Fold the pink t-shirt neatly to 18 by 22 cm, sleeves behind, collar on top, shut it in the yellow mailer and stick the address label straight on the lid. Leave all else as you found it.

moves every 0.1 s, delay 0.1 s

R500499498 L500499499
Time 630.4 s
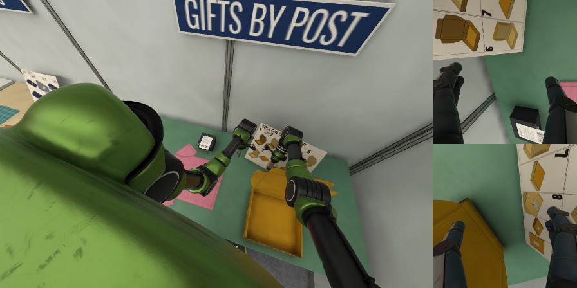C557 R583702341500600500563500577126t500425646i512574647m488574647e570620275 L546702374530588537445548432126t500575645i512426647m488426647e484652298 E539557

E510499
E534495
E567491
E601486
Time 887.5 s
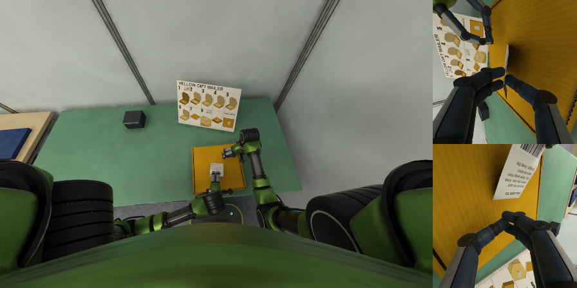C562 R512698331431572493428431493000t500498643i512504646m488505646e553656249 L498693301503553585498585447000t500507643i512492645m488492645e416651233 E500562

hold
L501499500500499500500
Rt500498501m500500499 L503498501500498500500
Ri500500499 L505498503500497500500
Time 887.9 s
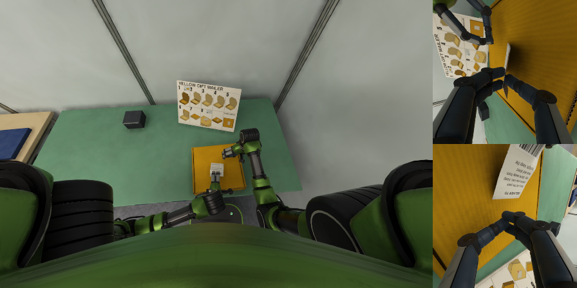C562 R512698331431572493428431493000t500498643i512504646m488505646e553656249 L498693301503553585498585447000t500507643i512493645m488492645e416651233 E500562

R499499498i500501500 L508497504500496500500
Rm500500501 L510497506500495500500
R498499498m500500501 L512497507500493500500
R498500498 L511497508500493500500
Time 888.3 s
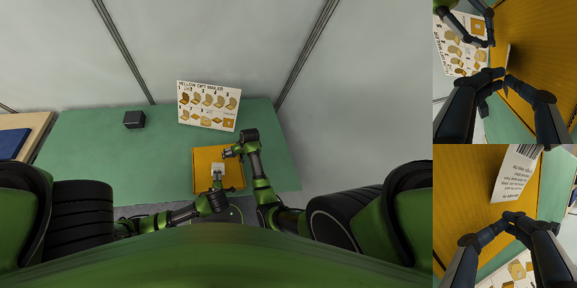C562 R512698331431572493428431493000t500498643i512504646m488505646e553656249 L501692302499553585500585447000t500507643i512493645m488492645e420653234 E500562

R498500497t500497500m500500499 L511498509500493500500
L510499510500493500500
R498499497 L510500511500494500500i500502500
Rt500498501 L510501511500494500500
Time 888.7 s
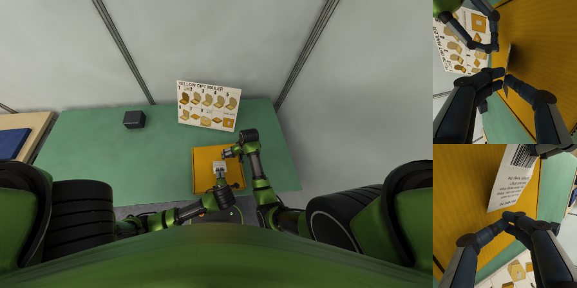C562 R511698330431572493428431493000t500497642i512504646m488505645e553656249 L504692305492553585504585447000t500507643i512493645m488492645e426654236 E500562

R498499498 L508502510500494500500
R498500498 L507503508500495500500t500497499i500503499
L505504504499496500500
R498500497 L504506501m500503499
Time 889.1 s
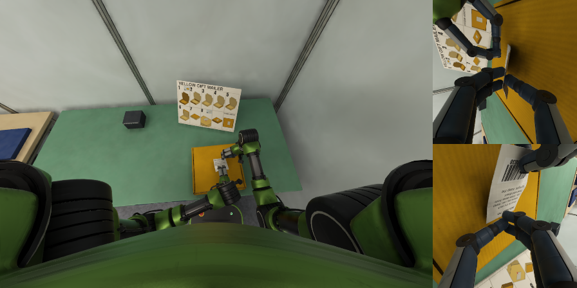C562 R511698330431572493428431493000t500497642i512504646m488505645e553656248 L506693309487553584508585448000t500507643i512493645m488493645e432655238 E500562

L503508498498499499500
R498499497 L501511497
L500512495498500500500
R498499498 L499512495
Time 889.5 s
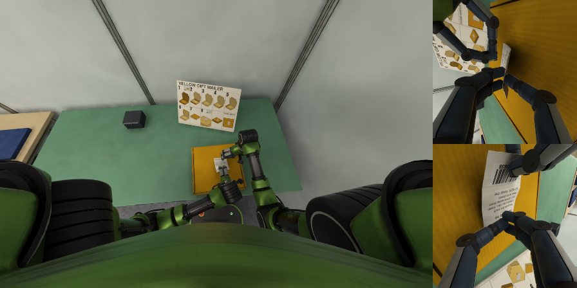C562 R510698329431572493428431493000t500497642i512504646m488505645e553656248 L507695309486555583509584446000t500507643i512493645m488492645e434656239 E500562

L500510494499500500500
L500508495
L499505496
L499503497
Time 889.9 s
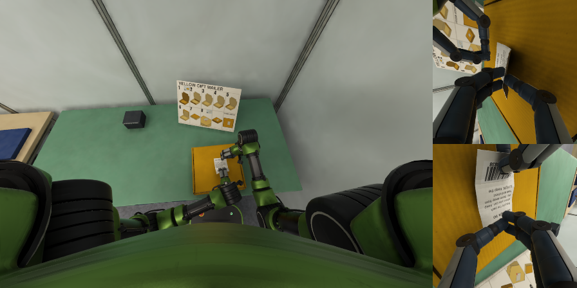C562 R510698329431572493428431493000t500497642i512504646m488505645e553656248 L507699307486555582509583445000t500507643i512493645m488492645e433655239 E500562

hold
hold
hold
R499500499
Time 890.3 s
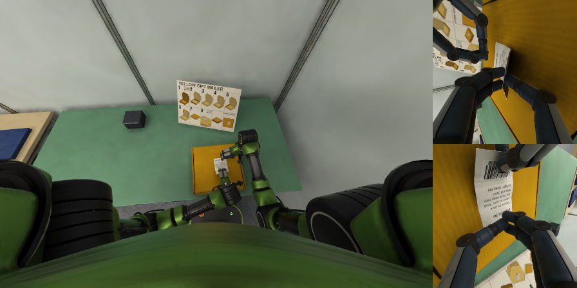C562 R510698329431572493428431493000t500497642i512504646m488505645e553656248 L507699307486555582509583445000t500507643i512493645m488492645e433655239 E500562

R497501498
R494503498i500499500
R492505497
R490507496500500499500
R490507496
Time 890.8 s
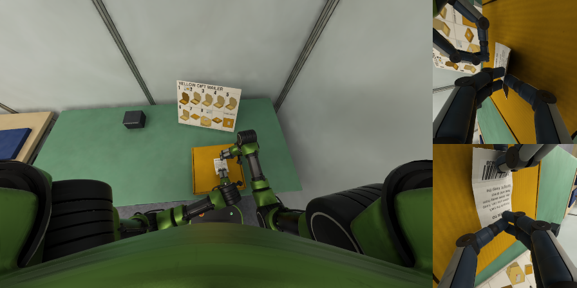C562 R509699329431572493428431493000t500497643i512504646m488505645e553656248 L507699307486555582509583445000t500507643i512493645m488493645e433655239 E500562

R491508496501500498500
R492507497501500498500
R494508498
R497508499
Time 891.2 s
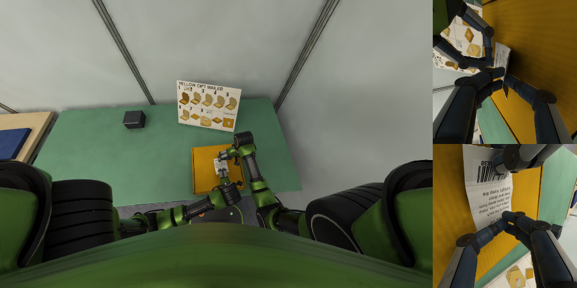C562 R506701328432573493427432492000t500497643i512504646m488505645e553656247 L507699307486555582509583445000t500507643i512493645m488493645e433655239 E500562

R498508499500500499500i500501500
R499508499
R499507499m500499500
R500506499 Li500503499
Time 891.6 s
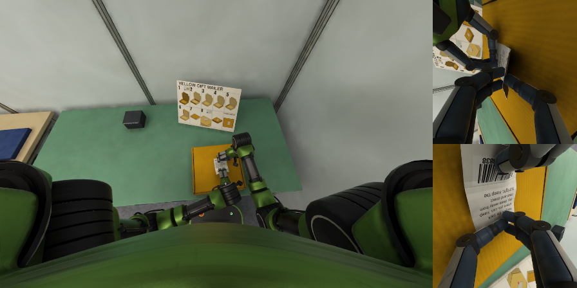C562 R505704328433574493426433492000t500497643i512504646m488505645e553656247 L507699307486555582509583445000t500507643i512493645m488493645e433655239 E500562

R500506499t500499501i500499500 Lt500496499
Rt500502499i500496498m500496498 Lm500502500
Ri500495498m500495498
Li500505498m500503499
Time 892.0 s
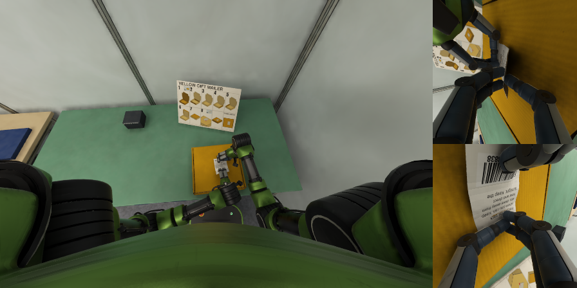C562 R505705328433574493426433492000t500500641i512505646m488505646e553656248 L507699307486555582509583445000t500507643i512493645m488493645e433655239 E500562

Rt500499502m500497499 Lt500496498m500504499
Ri500496499
hold
Rt500500501m500496499 Lt500495498
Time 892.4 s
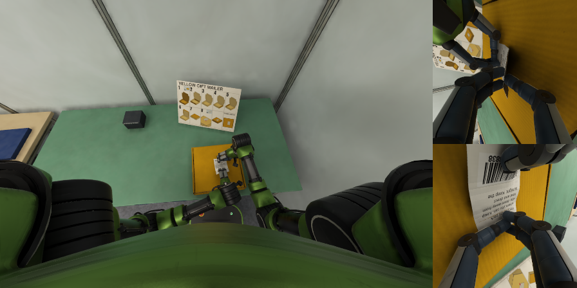C562 R505705328433574493426433492000t500500641i512505646m488505646e553656248 L507699307486555582509583445000t500507643i512493645m488493646e433655239 E500562

Rt500501501i500494498
Rt500501500i500493497m500494498
Rt500501501m500495498
Rt500500501i500494498m500496498
L500499500t500496499i500504499m500503499
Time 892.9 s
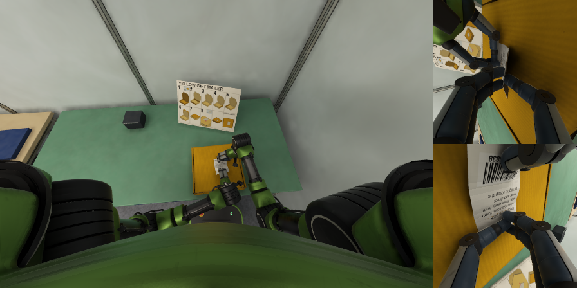C562 R505705328433574493426433492000t500501642i512505647m488505646e553656248 L507699307486555582509583445000t500506643i512493645m488493646e433655239 E500562

L500498500t500499500i500501500m500501500
L500497501t500501500i500499500m500499500
L500497502t500502500i500498500m500498500
L499496502t500504500i500496500m500496500
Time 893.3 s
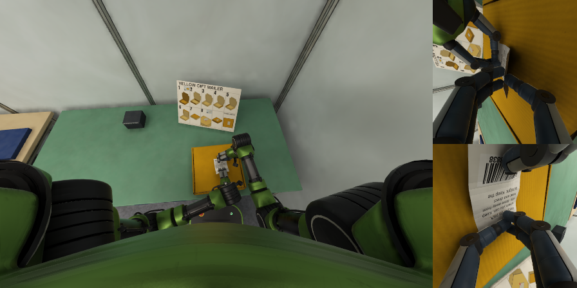C562 R505705328433574493426433492000t500501642i512505647m488506646e553656248 L507699307486555582509583445000t500507644i512492646m488492646e433655239 E500562

L499496502t500505500i500495500m500495500
L499496502t500515501i500487500m500487500
L499496502t500525501i500480501m500480501
L499496502t500528500i500482501m500482501
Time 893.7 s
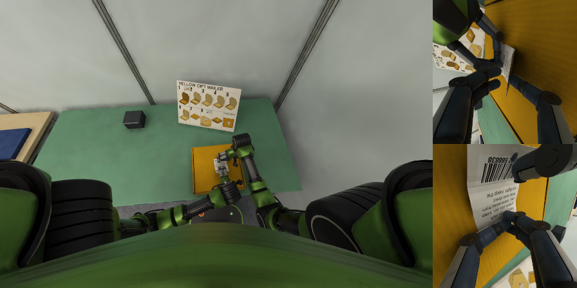C562 R505705328433574493426433492000t500501642i512505647m488506646e552656248 L507698308486555582509583445018t500518644i512483646m488483646e433655239 E500562

L499496502t500523499
L499496502t500514499
L500496502
L500496501t500502500
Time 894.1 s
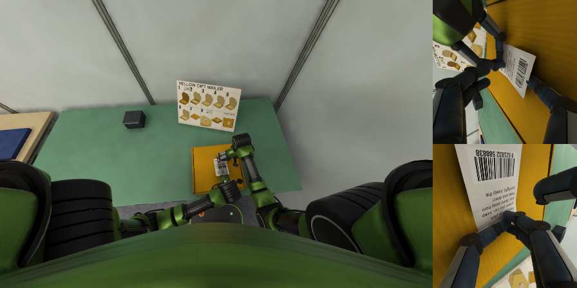C562 R505705328433574493426433492000t500501642i512505647m488506646e552656248 L507696309486555582509583445057t500543644i512469647m488469647e434655239 E500562

L500496501t500499501
L499496501t500496501
Lt500494501
Lt500493501
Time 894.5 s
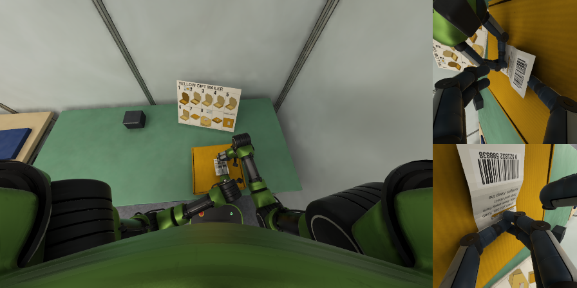C562 R505705328433574493426433492000t500501642i512505647m488506646e553656248 L507695309486555582509583445057t500542645i512468647m488469647e434656239 E500562

Lt500493501
Lt500494501
L500500500t500496500
Lt500497500
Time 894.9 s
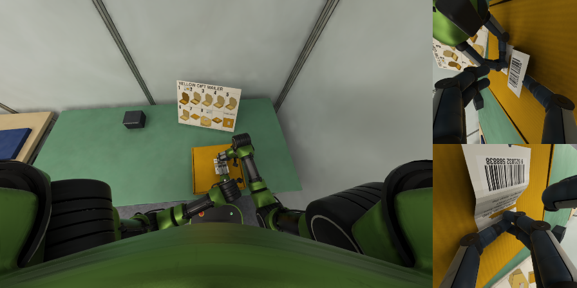C562 R505705328433574493426433492000t500501642i512505647m488506646e552656248 L506695310486555582509583445049t500534646i512468647m488469647e434656239 E500562

hold
hold
L500499498
L500500497t500500499
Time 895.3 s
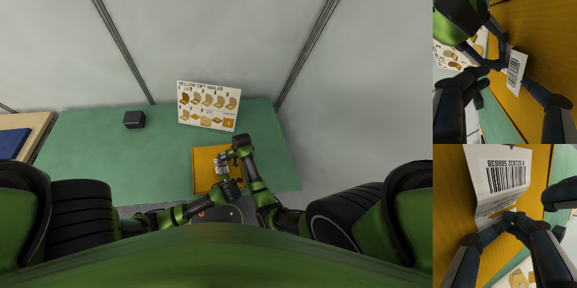C562 R505705328433574493426433492000t500501642i512505647m488506646e553656248 L506695310486555582509583445046t500532646i512468647m488469647e434656239 E500562

L500500495t500501499
L500501494
L500501493
L500501492t500501500
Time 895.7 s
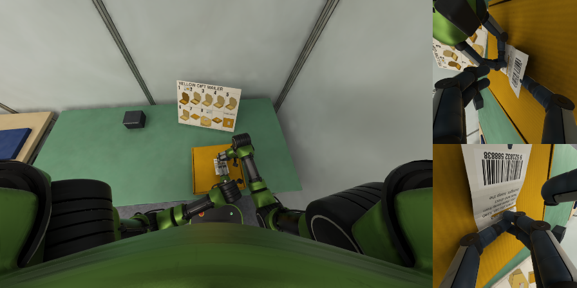C562 R505705328433574493426433492000t500501642i512505647m488506646e552656248 L507695308486555582509583445047t500533645i512468647m488469647e434655239 E500562

L500501491
L501500490
L501500491499500500500
L501500492
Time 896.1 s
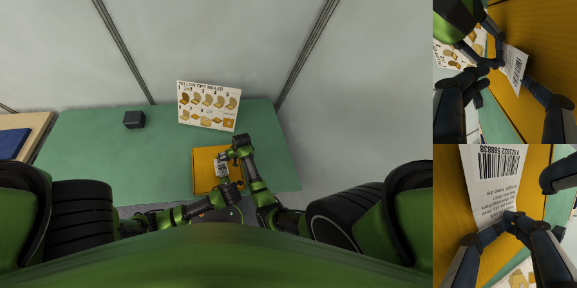C562 R505705328433574493426433492000t500501642i512505647m488506646e553656247 L507696306486555582509583446048t500534645i512468647m488469647e433655239 E500562

hold
hold
hold
hold
hold
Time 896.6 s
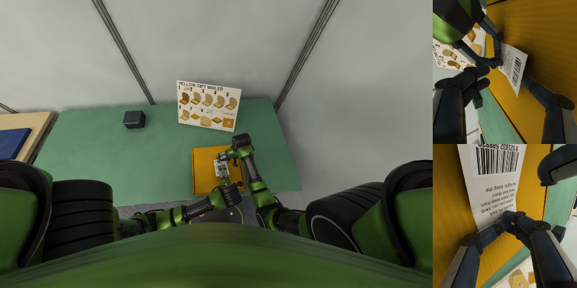C562 R505705328433574493426433492000t500501642i512505647m488506646e553656247 L507696305486556582509583445048t500534645i512468647m488469647e433655239 E500562

R500503499 L500498498t500503500i500497500m500497500
R500504499 L500497499t500505500i500496500m500495500
R500505499 L500496500t500507500i500495500m500495500
R499506499 L500495500t500506500i500496500m500496500
L500495500t500507500i500495500m500495500
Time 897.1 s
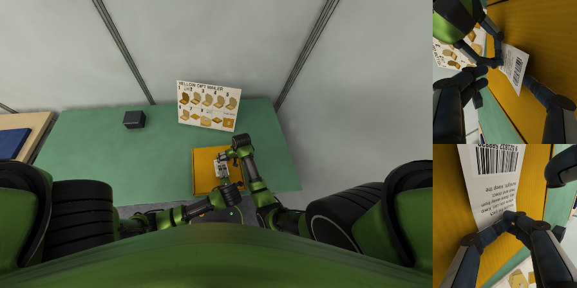C562 R505705328433574493426433492000t500502642i512506647m488506647e553656248 L507696306486556582509583445056t500538646i512465647m488465647e433655239 E500562

R499507499 L500496501t500506500i500495500m500495500
L499496502t500503500i500495500m500495500
L499496503t500502500i500495500m500495500
L499496502t500502500i500496500m500496500
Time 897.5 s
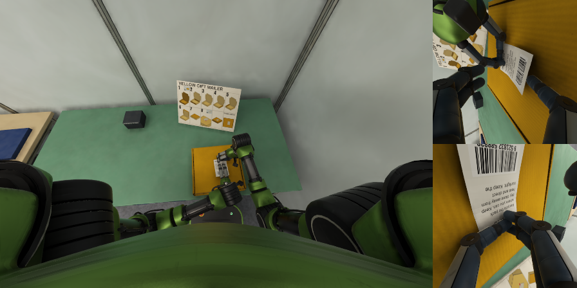C562 R505706329433574493426433492000t500502642i512506647m488506647e552656248 L507694306486556582509583445068t500544646i512460647m488460647e433655239 E500562

L499496502t500503500i500495500m500495500
L499497502t500503500i500496500m500496500
L499497502t500504500i500496500m500496500
L499497502t500504500i500496500m500496500
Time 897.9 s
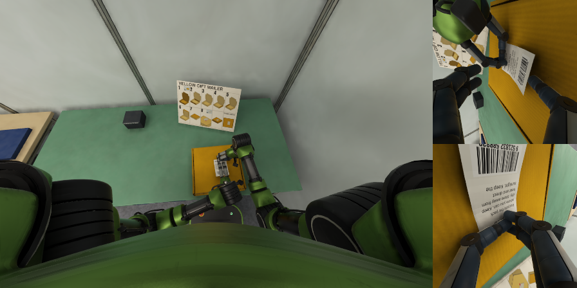C562 R505706329433574493427433492000t500502642i512506647m488507647e552656248 L507693307486556582509583445076t500547646i512454647m488454647e433655239 E500562

L499496502t500504500i500496500m500496500
L499496502t500504500i500495500m500495500
L500496502t500504500i500495500m500495500
L500496502t500505500i500495500m500495500
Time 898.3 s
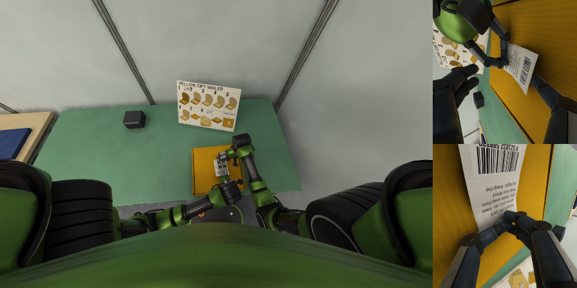C562 R505706329433574493427433492000t500502642i512506647m488507647e552656248 L506692307486556582509583445085t500552646i512450647m488450647e433656239 E500562

L500496503t500504500i500496500m500496500
Lt500504500i500496500m500496500
L499497503t500505500i500495500m500495500
L499497502t500505500i500495500
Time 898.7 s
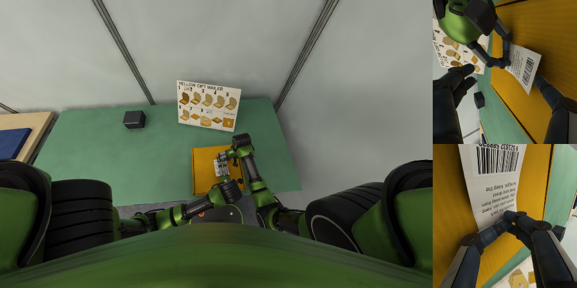C562 R505706329433574493427433492000t500502642i512506647m488507647e552656248 L507691308486556582509583445095t500557646i512444647m488444647e434656239 E500562

L499496502t500505500i500495500m500495500
L499496502t500504500i500496500
L499496502t500505500i500495500m500495500
L499496502
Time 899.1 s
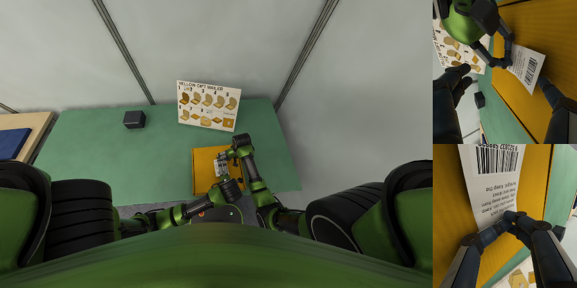C562 R505706329433574493427433492000t500502642i512506647m488507647e552656248 L506690308486556582509583445107t500563646i512439647m488439647e434656239 E500562

L499496502t500504500i500495500m500495500
L499497502t500503500
L500497502t500505500i500495500m500495500
L500497502
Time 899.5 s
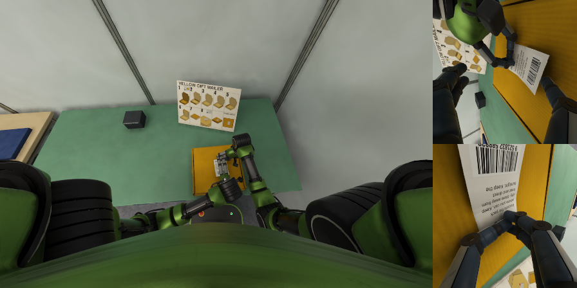C562 R505706329433574493427433492000t500502642i512506647m488507647e552656248 L506689309486556582509583445118t500568646i512433647m488433647e434656239 E500562

L500496502t500504500i500496500m500495500
L499496503t500503500
L499496502
hold
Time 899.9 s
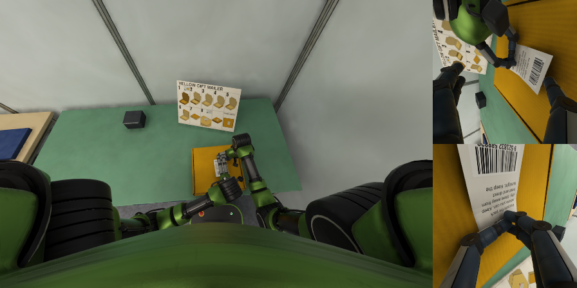C562 R505706329433574493427433492000t500502642i512506647m488507647e552656248 L506688310486556582509583445126t500573646i512427647m488427647e435656240 E500562

L500499499
hold
L500500499
hold
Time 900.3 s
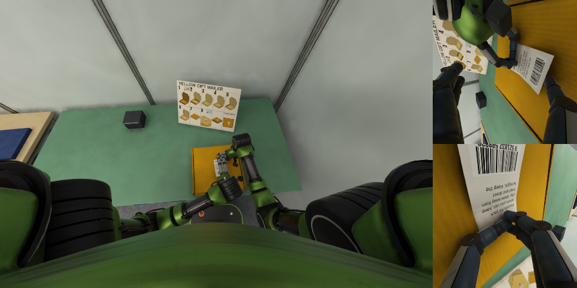C562 R505706329433574493427433492000t500502642i512506647m488507647e552656248 L506687310486556582509583445126t500574646i512427647m488427647e435656240 E500562

hold
hold
L499499499
L500499497
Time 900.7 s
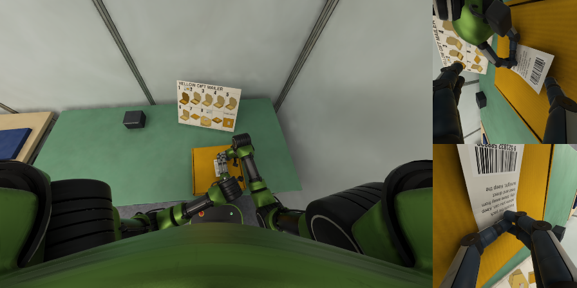C562 R505706329433574493427433492000t500502642i512506647m488507647e552656248 L506687310486556582509583445126t500574646i512427647m488427647e435656240 E500562

L500498496
L500498496
L500498496
L500498496
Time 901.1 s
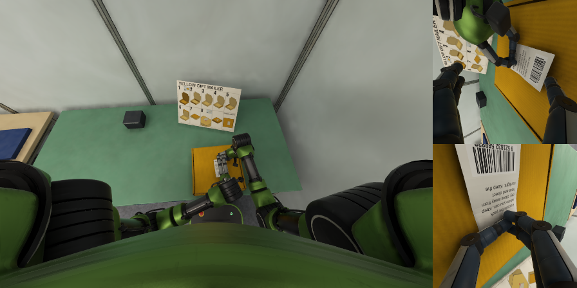C562 R505706329433574493427433492000t500502642i512506647m488507647e552656248 L506687308486556582509583445126t500574646i512427647m488427647e434656240 E500562

hold
hold
hold
hold
L498499500
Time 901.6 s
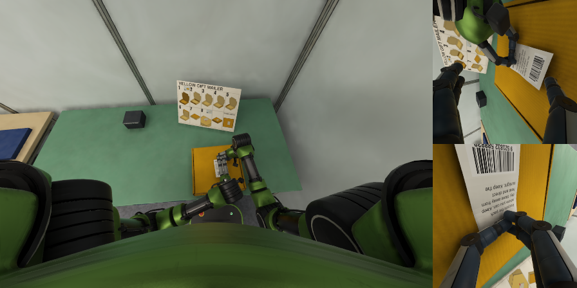C562 R505706329433574493427433492000t500502642i512506647m488507647e552656248 L506686307486556582509583445126t500574646i512427647m488427647e434656240 E500562

L496499501500501500500
L492497502500503500500
L488496503500505500500
L484495505499506500500
L480495506499507500500
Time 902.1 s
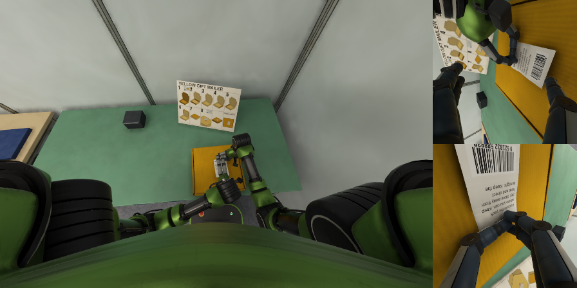C562 R505706329433574493427433492000t500502642i512506647m488507647e552656248 L505685308488556582507583445126t500574646i512427647m488427647e432655239 E500562

L477495507499509500500
L475495508499510500500
L474496508499510500500
L474497509499510500500
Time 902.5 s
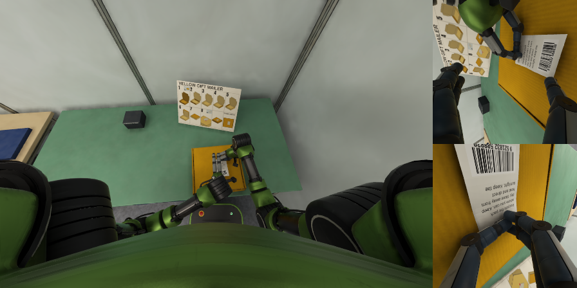C562 R505706329433574493427433492000t500502642i512506647m488507647e552656248 L498684310495557582502582443126t500574646i512427647m488427647e426654234 E500562

L474498509499510500500
L474499509499510500500
L474499508499509500500
L474500509499507500500
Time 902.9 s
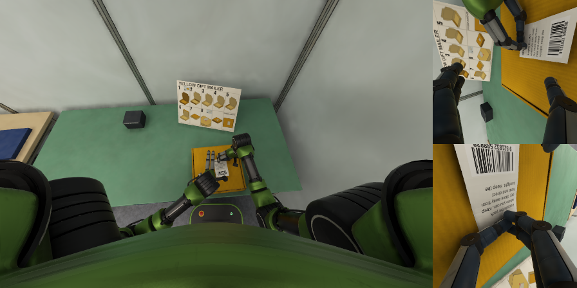C562 R505706329433574493427433492000t500502642i512506647m488507647e553656248 L491683313504558581496581442126t500574646i512427647m488427647e421652227 E500562

L474502509
L473504510500502500500
L475506510
R499506499 L476508509
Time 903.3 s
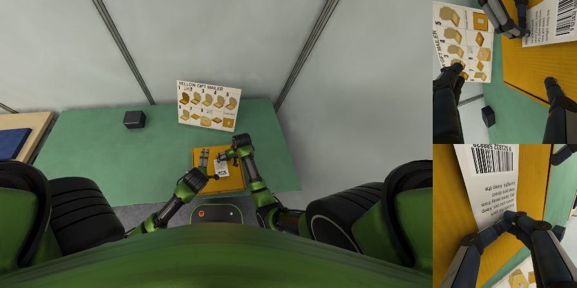C562 R505706329433574493427433492000t500502642i512506647m488507647e553656248 L483684315510559580493581441126t500574646i512427647m488427647e421650219 E500562

R499505499 L482509508
L487510506
R499504499 L492511504
L495512502
